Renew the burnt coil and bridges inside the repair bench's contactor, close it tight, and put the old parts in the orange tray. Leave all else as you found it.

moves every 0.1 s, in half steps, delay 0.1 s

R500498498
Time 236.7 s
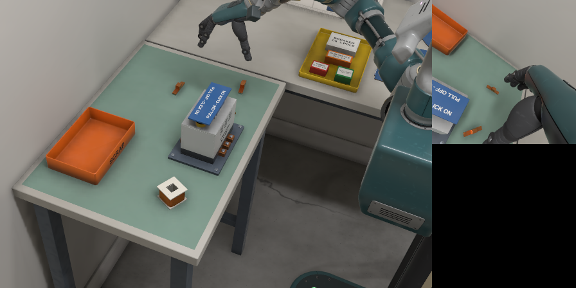C545 R519692522501600500409501540096t515488623i521606624m504606625r487607622l472604602e597676565

B500505506
B499518520
R499500494 B498535539
B498548552
B498551556
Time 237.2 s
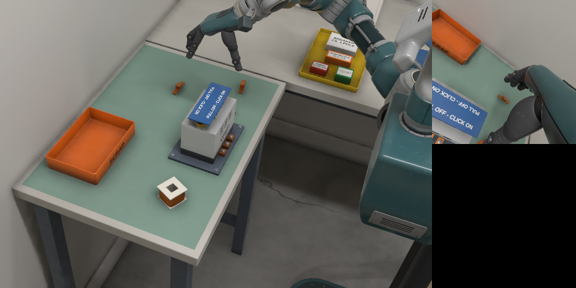C545 R510692506501600499406501534096t515488623i521606624m504606625r487607622l472604602e587676557

B498545549
B498531535
B499513515
hold
hold
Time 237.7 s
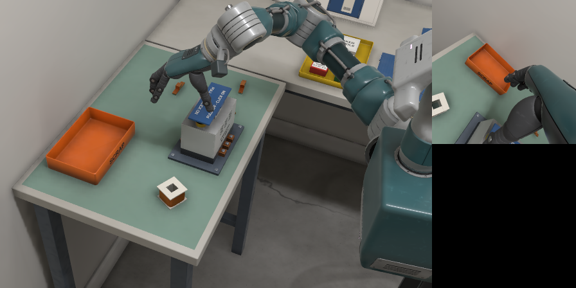C545 R496692473501600500402501521096t515488623i521606624m504606625r487607622l472604602e564676532

hold
hold
hold
hold
hold
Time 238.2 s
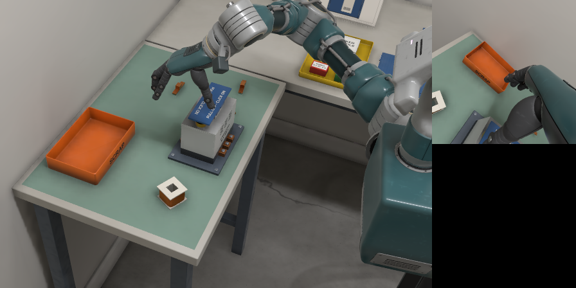C545 R496692475501600500402501521096t515488623i521606624m504606625r487607622l472604602e565676533

hold
hold
hold
R512494511500504500500t500505501i500495501m500494500r500495500l500496502
R524490528500506500500t500511501i500489501m500489500r500489500l500492504
R540506550500510502500t500511501i500488501m500488500r500488500
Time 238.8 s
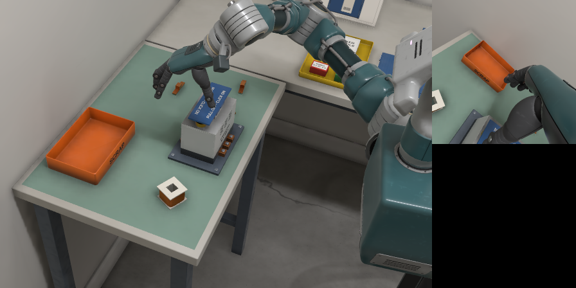C545 R498692477501600500403501523096t515491624i521602625m504603625r488603622l472602604e565676533

R551528563501514502500t500513500i500488500m500488500r500488500l500495502
R554546568502516500500t500507501i500497500m500498500r500494500l501495503
R548552558500514500500t501527499i500487500m500493500r500495500l501494503
R534548541500512500500t500502500i500498500m500496500
R520538521502508500500t501519498i500490500m500493500
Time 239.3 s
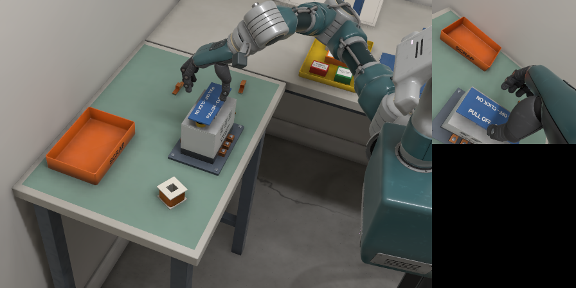C545 R510701493500600499406500535056t515516625i521585626m504589625r488589622l473592608e584682542

R507522506t499489500i500504500m500499500
R502508500m500501500
hold
Rt500495499
hold
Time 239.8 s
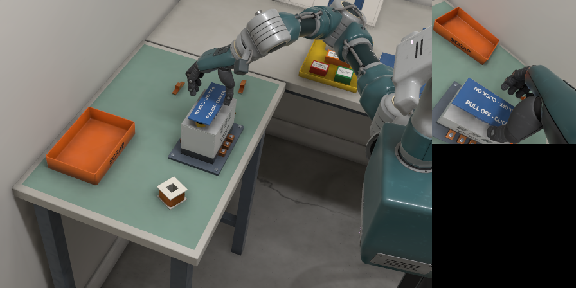C545 R511705495500600500407500537065t514507625i521587626m504587625r488588622l473590609e589684543

hold
R503498497
R503496495
hold
hold
hold
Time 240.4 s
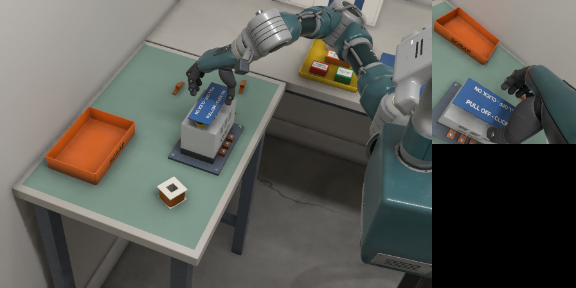C545 R512705495500600500407500537066t515506624i521587626m504587625r488588622l473590609e589684543

R500512498
R499526498
R500530498
R500524498
R500514498
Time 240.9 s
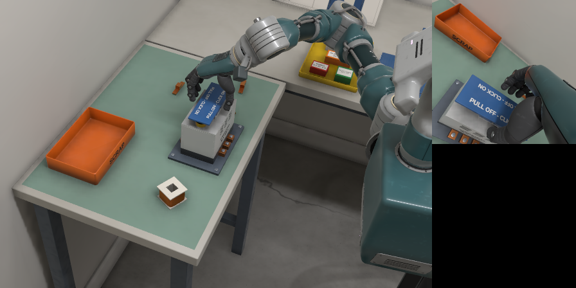C545 R511710495500600500407500537066t515506624i521587626m504587625r488588622l473590609e590685543

hold
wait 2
Rt500507500i500496500m500494500r500495500l500494500
Rt500512500i500491500m500489500r500489500l500489500
Rt500513500i500490500m500488500r500488500l500488500
Rt500511500i500489500m500488500r500488500l499489500
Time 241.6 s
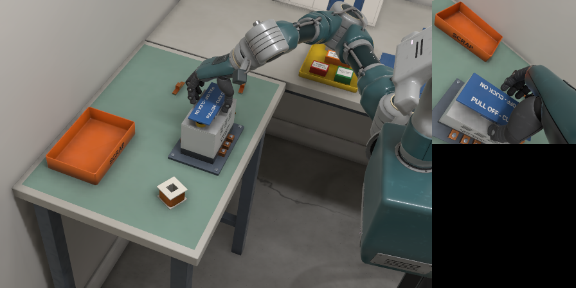C545 R511711495500600500407500537056t515512624i521583626m504582625r488583622l473583609e590686543

Rt500498500i500488500m500494500r500488500l500488500
Rt501507499i500496499m500497499r500498499l500497500
Rt502529494i500488497m500494497r500496499
Rt505548484i499481494m500490496r500494498
Rt505551481i499476493m500487496
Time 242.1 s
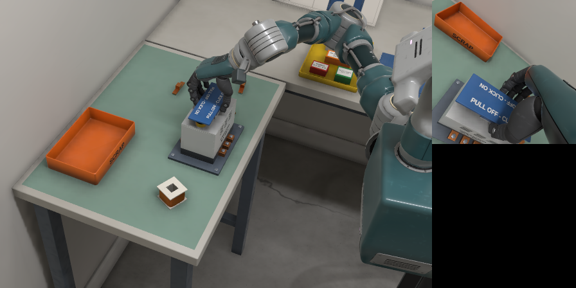C545 R511711495500600500407500537046t515514624i521575626m504575625r487576622l473572609e590686543

Rt506550480i499472492m501483496
R500496498r501492498l500498500
R500492498m501483495
R500490498l500498500
R502484499
R503480497500502500500
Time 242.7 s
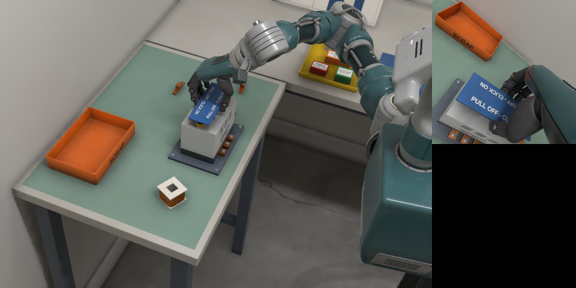C545 R511711495500600500407500536044t515516624i521575625m505576626r488576622l472571609e590686543

R501484496
R500484498
R500484498t502549479m500484495r500494499
R503488497
hold
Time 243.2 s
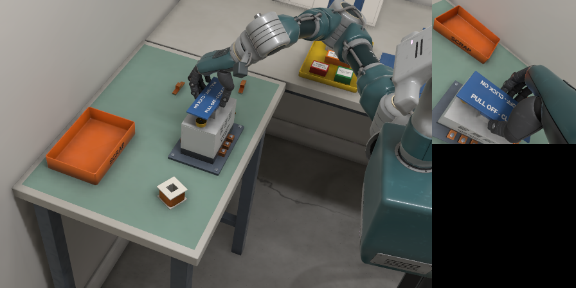C545 R511707495500600500407500537044t518517624i521576626m504575626r487575621l472571609e589684543

hold
R500500498t501549480i500471491
Re510492502
hold
hold
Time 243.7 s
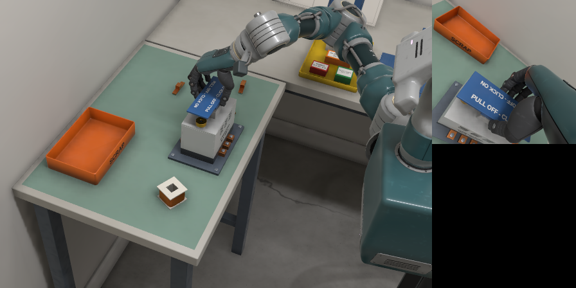C545 R511706495500600500407500537044t517517624i522576626m504576626r487576621l472571609e589684543

hold
R501482513t499543485i499475493m501486496r501494499
R503470533t497535489i499480495m501488497r501495499
R504476564500498500500t497530492i499482496m500489497r501496499
R506496592t498527494i499485497m500490498
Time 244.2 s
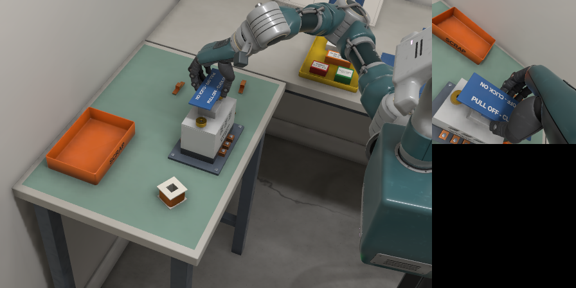C545 R511702500500600500407500537045t514516624i521575626m505576626r488577622l472571609e591683543

R504516606500498502500t500525495i499487498m500491498r501496499
R504528606500498502500t501524495i500488498r500497500
R503538601t501523496i500489498m500492498
R502546597500498500500t501522496i500490498
R504558591t502521496
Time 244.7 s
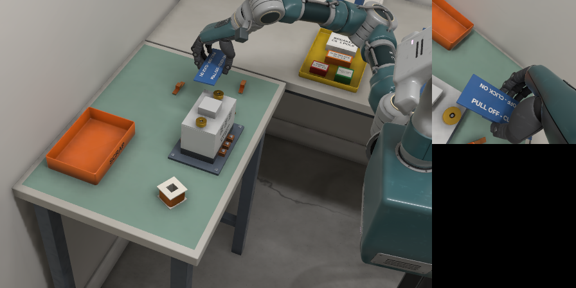C545 R512709527500600499406500535046t512515624i521575626m504576626r488577622l472571609e609685545

R503568585501498502500
R503578575501498502500t502520497m500493498
R503586560501498502500
R503584540502498500500i499490498
R501576521i499491498
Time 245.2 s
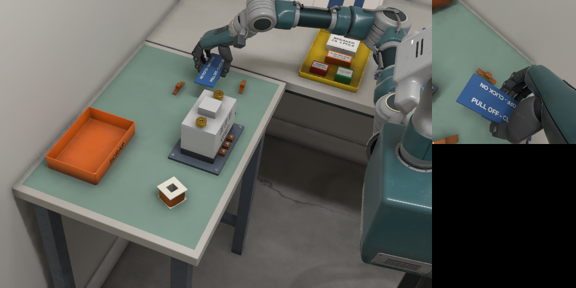C545 R513729547499600499406499533046t513514624i521575626m504576626r488577622l472571609e619687544

R501556506
R502536500500500502500
R502516499
hold
hold
